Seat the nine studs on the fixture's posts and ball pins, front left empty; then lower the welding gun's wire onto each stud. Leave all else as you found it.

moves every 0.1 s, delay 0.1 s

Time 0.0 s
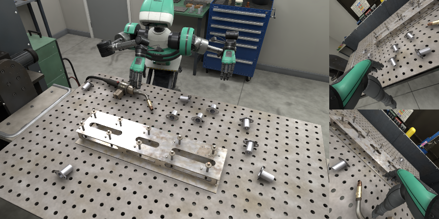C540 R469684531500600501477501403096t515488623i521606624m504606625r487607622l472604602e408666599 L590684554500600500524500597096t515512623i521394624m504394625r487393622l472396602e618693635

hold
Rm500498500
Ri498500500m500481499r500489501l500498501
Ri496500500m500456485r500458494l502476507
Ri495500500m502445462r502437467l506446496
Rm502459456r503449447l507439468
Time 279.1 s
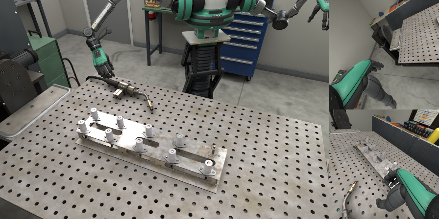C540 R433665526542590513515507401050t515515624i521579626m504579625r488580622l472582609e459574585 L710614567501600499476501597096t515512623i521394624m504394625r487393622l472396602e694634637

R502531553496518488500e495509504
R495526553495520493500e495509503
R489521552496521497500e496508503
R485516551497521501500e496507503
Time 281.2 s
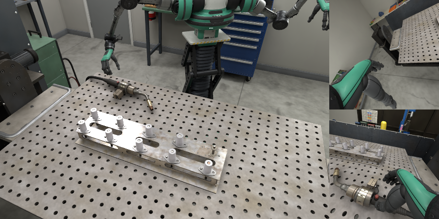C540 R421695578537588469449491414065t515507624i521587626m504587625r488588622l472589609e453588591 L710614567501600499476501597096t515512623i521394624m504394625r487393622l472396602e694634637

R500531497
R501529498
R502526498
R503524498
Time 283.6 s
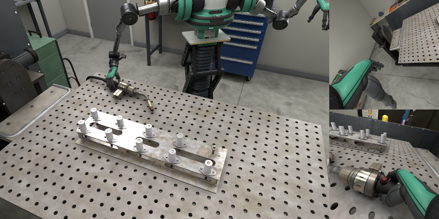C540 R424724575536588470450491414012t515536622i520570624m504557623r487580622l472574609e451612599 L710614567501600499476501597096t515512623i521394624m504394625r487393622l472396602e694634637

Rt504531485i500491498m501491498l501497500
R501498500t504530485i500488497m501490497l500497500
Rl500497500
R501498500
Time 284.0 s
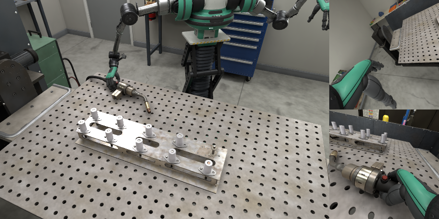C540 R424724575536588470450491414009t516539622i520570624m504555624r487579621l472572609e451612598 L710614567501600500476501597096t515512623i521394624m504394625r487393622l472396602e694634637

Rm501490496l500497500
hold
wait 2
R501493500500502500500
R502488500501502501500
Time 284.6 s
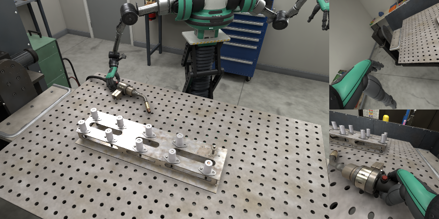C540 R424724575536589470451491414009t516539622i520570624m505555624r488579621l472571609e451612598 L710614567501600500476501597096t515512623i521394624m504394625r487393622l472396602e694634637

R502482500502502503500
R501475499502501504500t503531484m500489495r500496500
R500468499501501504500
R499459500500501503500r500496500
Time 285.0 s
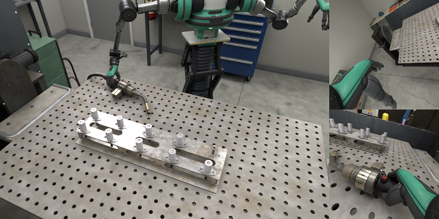C540 R424720575532591473450493414009t516538622i520570624m504555624r487574621l472570609e451605596 L710614566501600500476501597096t515512623i521394624m504394625r487393622l472396602e695634637

R499453500
R499450501r500496500
R500450500
R500449500t501529485i502485497m501490495r500497500l499499500
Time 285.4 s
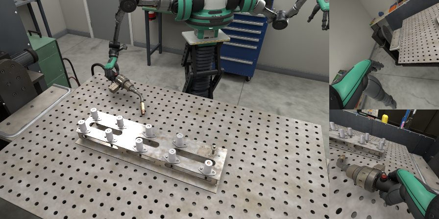C540 R424705575528593475449493414008t517540622i518572624m504554624r487569621l472569609e452590592 L710614566501600500476501597096t515512623i521394624m504394625r487393622l472396602e695634637

R500450500t501528485r500497500
R500451501
R500457501t501528485i502484496r500497500l500499500
R500466501
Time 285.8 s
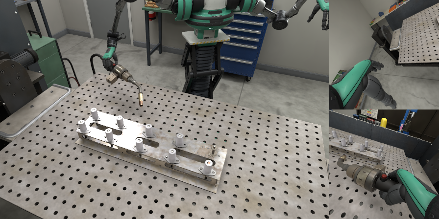C540 R423685575528593475449493414008t517540622i519572625m503554624r488565621l471569609e459573587 L710614566501600500476501597096t515512623i521394624m504394625r487393622l472396602e694634637

R501479501t500528485r500497500l500499500
R500488501498500499500
Rm501489495r500497500l500499500
R501494500t504530484i502487497m501492497r500497499l501497500
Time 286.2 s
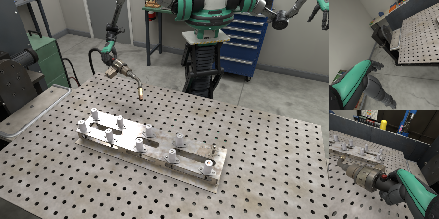C540 R423679575529593475449493414008t516540622i519572625m503554623r488562621l472568609e460570586 L710614566501600500476501597096t515512623i521394624m504394625r487393622l472396602e694634637

hold
hold
hold
R501493501
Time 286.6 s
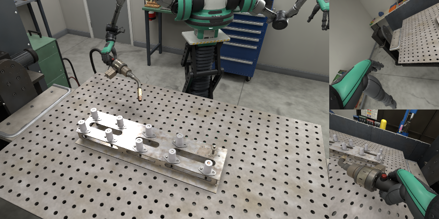C540 R423679575529593475449493414008t518540622i519573625m503555624r488560620l473566609e460570586 L710614566501600500476501597096t515512623i521394624m504394625r487393622l472396602e694634637

Rr500500501l500498500
hold
hold
Rr500503501l500501500
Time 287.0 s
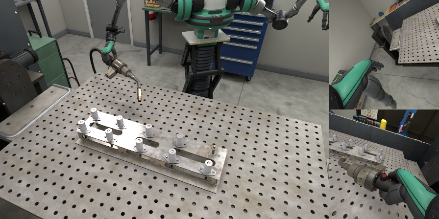C540 R423679575529593475449493414009t518540622i519573625m503555624r488560620l473564609e460570586 L710614566501600500476501597096t515512623i521394624m504394625r487393622l472396602e694634637

hold
hold
hold
Rr500499499l500499500
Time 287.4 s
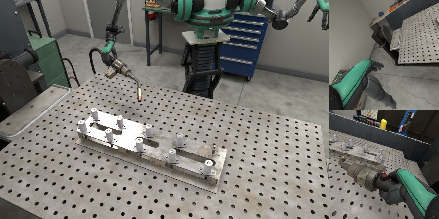C540 R423679575529593475449493414009t518540622i519573625m503555624r487562621l473565609e460570586 L710614566501600500476501597096t515512623i521394624m504394625r487393622l472396602e694634637

hold
hold
Rr500497499
hold
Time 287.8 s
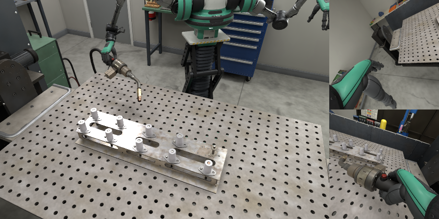C540 R423679575529593475449493414009t518540622i519573625m503555624r488561620l473564609e460570586 L710614566501600500476501597096t515512623i521394624m504394625r487393622l472396602e694634637

hold
Rr500501501
hold
hold
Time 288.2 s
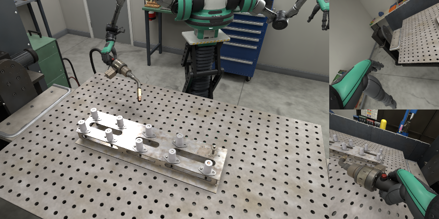C540 R423679575529593475449493414009t518540622i519573625m503555624r488559620l473564609e460570586 L710614566501600500476501597096t515512623i521394624m504394625r487393622l472396602e694634637

Rr500503501
hold
B500498506
Rr500499500 B501495521
B502490539
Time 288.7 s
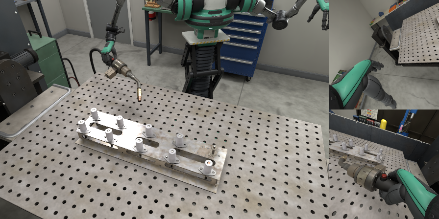C540 R423679574529593476449493414009t518540622i519573625m503555624r488563621l473564609e460570586 L710614567501600500476501597096t515512623i521394624m504394625r487393622l472396602e694634638

B502486554
Rr500501500 B503483563
B503482565
R501494500 B503483561
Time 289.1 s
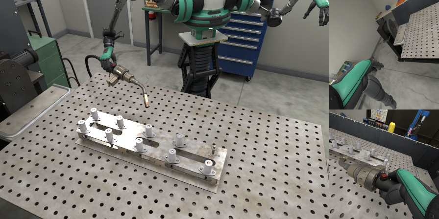C540 R428679552532593480461493408009t518540622i519573625m503555624r488561621l473564609e463570568 L713614584501600500462501593096t515512623i521394624m504394625r487393622l472396602e687634652

R502493501497499499500 B502487551
Rr500499499l500501500 B502491536
hold
R503492503
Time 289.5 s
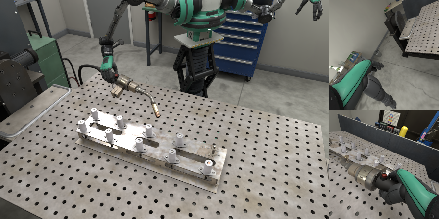C540 R435680527535592485476493403008t519541622i519573625m503555624r488562621l473565609e468570549 L712614602501600500449501586096t515512623i521394624m504394625r487393622l472396602e676634666

Rr500497499l500499500
hold
hold
Rr500501501
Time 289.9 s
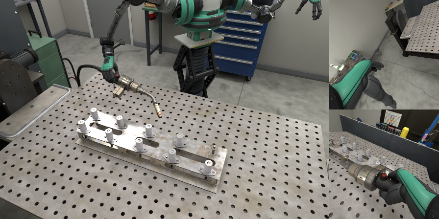C540 R436679528535593485476493403008t519541622i519573625m503555624r488559620l473564609e468570549 L712614603501600500449501586096t515512623i521394624m504394625r487393622l472396602e677634666

hold
R501493501497500498500
Rr500503501l500501500
hold
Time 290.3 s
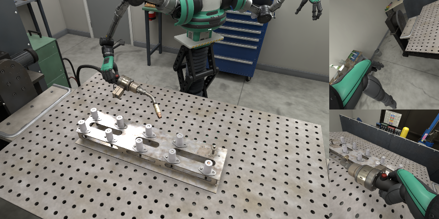C540 R435680527535592484476493403008t519541622i519573625m503555624r488560621l473564609e467570549 L712614603501600500449501586096t515512623i521394624m504394625r487393622l472396602e677634666

hold
R501493501499500500500r500499500
hold
hold
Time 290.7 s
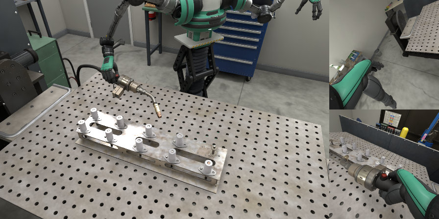C540 R435679528534593484476493403008t519541622i519573625m503555624r488563621l473565609e468570549 L712614603501600500449501586096t515512623i521394624m504394625r487393622l472396602e677634666

Rr500501500l500499500
hold
hold
R501494501
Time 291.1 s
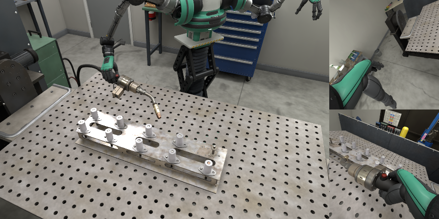C540 R435679528534593485475493403008t519541622i519573625m503555624r487562621l473564609e468570549 L712614603501600500449501586096t515512623i521394624m504394625r487393622l472396602e677634666

R506492496498500497500r500499499l500501500
R514487488498503495500
R524481477499506493500
R533478469500508492500r500497499
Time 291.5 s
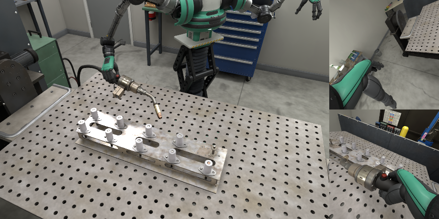C540 R437679526535592485474494404008t519541622i519573625m503555624r488562621l472565609e469568549 L712614603501600500449501586096t515512623i521394624m504394625r487393622l472396602e677634666

R538476465500508491500
R539475464500509490500
R538475464500509490500r500501501l500499500e522479500
R539476463499509490500
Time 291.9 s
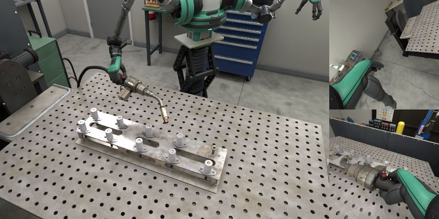C540 R451672512543589483462501408008t519541622i518573625m503555624r488559620l472565609e477558549 L712614603501600500449501586096t515512623i521394624m504394625r487393622l472396602e677634666

R539476463500509490500
R539476464500510491500r500503501e507482516
R538476464499510491500e493485526
R538476465499509491500e481491531
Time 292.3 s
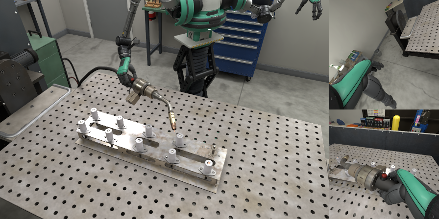C540 R467665496551584480450510414008t519541622i518574625m503555624r488561621l472564609e485550550 L712614603501600500449501586096t515512623i521394624m504394625r487393622l472396602e677634666

R537475465499509491500r500499500l500501500e477498529
R537476465499510491500e480503520
R537474466500509491500e490503510
R536471468502508492500r500501500e495503505
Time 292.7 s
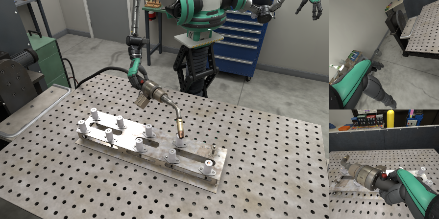C540 R482658481557578475440519422008t519541622i518574625m503555624r488562621l472565609e478548561 L712614603501600500449501586096t515512623i521394624m504394625r487393622l472396602e677634666

R534466472505506493500e483510511
R532460477509505494500e470521515
R530454482513502495500e475522507
R526452484514502497500r500499499l501499500e488517494
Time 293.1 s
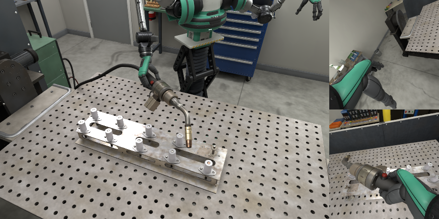C540 R496647469563575480436535431008t519543622i518575625m503556625r487563621l472565609e470553565 L712614602501600500449500586096t515512623i521394624m504394625r487393622l472396602e677634666

R527452484514501497500e501510482
R528452483514502497500r500498499
R529452483515502497500r500497499
R529452483516502496500
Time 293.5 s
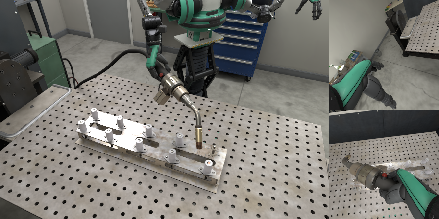C540 R507630464565576498437553444008t519543621i518576625m503556625r488561620l473564609e468559559 L712614603501600500449501586096t515512623i521394624m504394625r487393622l472396602e676634666

R529453483516501496500t501525485m502489495r500499500l500501500
R528453483515501497500r500502501e541502461
R526460486513501497500e540507463
R522473489511501497500e534513469
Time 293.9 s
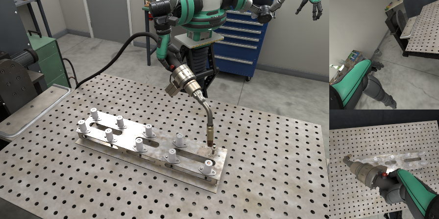C540 R520611456570569518439571464007t520545621i519576625m504557625r488560620l473565609e485561540 L712614603501600500449501586096t515512623i521394624m504394625r487393622l472396602e677634666

R515490494507501498500t499523486i501482496l499499500e522513478
R507503497e507509489
R501506500499501500500e497506496
R499501502e496501500
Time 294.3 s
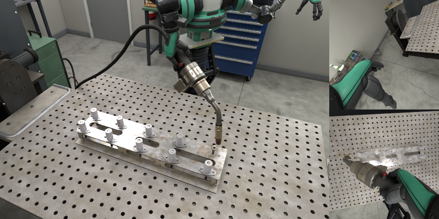C540 R526609454571565526441576472007t520545620i519576624m505557625r488561621l472564609e491566534 L713614602501600500449500586096t515512623i521394624m504394625r487393622l472396602e677634666

R500497503t500523487i501483497m500489495l500501500e498497501
R501495502e499497501
hold
hold
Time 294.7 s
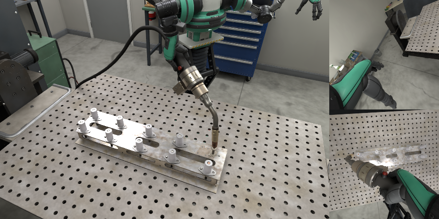C540 R526612454572565526441576473006t521546620i518578624m504557625r488561621l472565609e491566534 L712614603501600500449501586096t515512623i521394624m504394625r487393622l472396602e677634666

hold
hold
hold
hold
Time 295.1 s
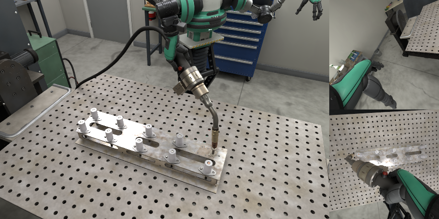C540 R526612453572565526441576472006t521547620i518578624m504557624r488561621l472565609e491566533 L712614602501600500449500586096t515512623i521394624m504394625r487393622l472396602e677634666

hold
hold
hold
hold
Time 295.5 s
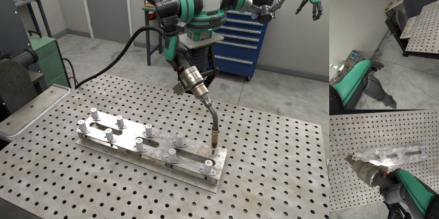C540 R526612454572565526441576472006t521547620i518578624m504557624r488561621l472565609e491566533 L712614603501600500449500586096t515512623i521394624m504394625r487393622l472396602e677634666

hold
hold
hold
hold
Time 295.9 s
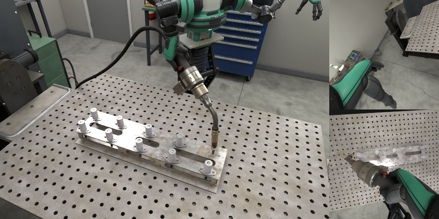C540 R526612453572565526441576472006t521547620i518578624m504557624r488561621l472565609e491566533 L712614603501600500449500586096t515512623i521394624m504394625r487393622l472396602e677634666

hold
hold
hold
hold
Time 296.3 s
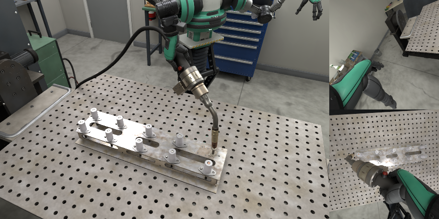C540 R526612453572565526441576472006t521547620i518578624m504557624r488561621l472565609e491566533 L712614603501600500449500586096t515512623i521394624m504394625r487393622l472396602e677634666

hold
hold
hold
R501501502498500502500
R501509501498499503500
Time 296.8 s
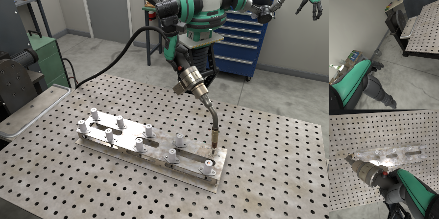C540 R526612453572565526441576472006t521547620i518578624m504557624r488561621l472565609e491566533 L712614603501600500449500586096t515512623i521394624m504394625r487393622l472396602e677634666

R501516501498499503500
R501516501497499502500
R501512501497500502500
R500507501
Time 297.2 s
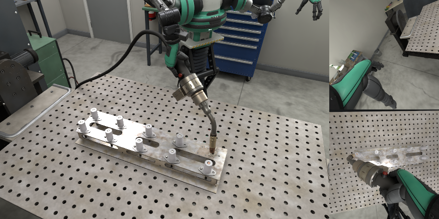C540 R526620453569567527440574471005t521547620i518578624m504556624r488561621l472565609e490568533 L712614602501600500449500586096t515512623i521394624m504394625r487393622l472396602e677634666

R500501501
hold
hold
hold
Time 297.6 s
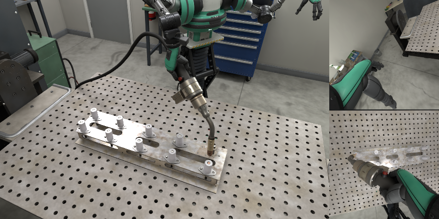C540 R526623453569567527439574471005t521547620i518578624m504556624r488561621l472565609e490569532 L712614603501600500449500586096t515512623i521394624m504394625r487393622l472396602e677634666

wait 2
R500492502
R501492503
hold
R500494502
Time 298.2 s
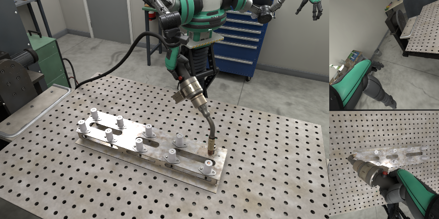C540 R527622454569567527439574471005t521547620i518578624m504556624r488561621l472565609e490569533 L712614602501600500449500586096t515512623i521394624m504394625r487393622l472396602e677634666

hold
hold
R501498500
R502502498
R503506497
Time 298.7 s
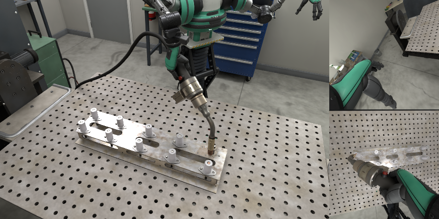C540 R527623453569567527439574471005t521547620i518578624m504556624r488561621l472565609e490569533 L712614603501600500449500586096t515512623i521394624m504394625r487393622l472396602e677634666

R503507497
R502506498497500501500
R501503499
R500500500
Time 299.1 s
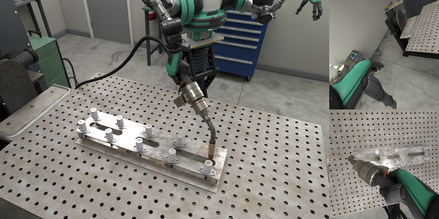C540 R528628452569567527439574471005t521547620i518578624m504556624r488561621l472565609e491571531 L712614602501600500449500586096t515512623i521394624m504394625r487393622l472396602e677634666

R500499501
hold
hold
hold
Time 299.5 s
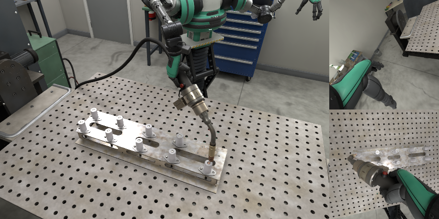C540 R528630451569568527439573470005t521547620i518578624m504556624r488561621l472565609e491572531 L712614603501600500449501586096t515512623i521394624m504394625r487393622l472396602e677634666

hold
hold
hold
R499489502
R496483504
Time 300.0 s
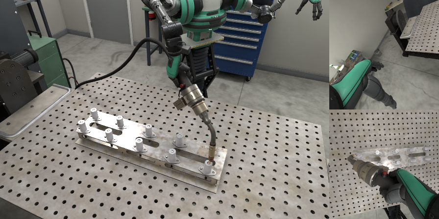C540 R528630451569568527439573470005t521547620i518578624m504556624r488561621l472565609e491571531 L712614603501600500449500586096t515512623i521394624m504394625r487393622l472396602e677634666

R486478509497501501500
R475478516497502500500
R462482523497503500500
R454487528497503499500e456501529
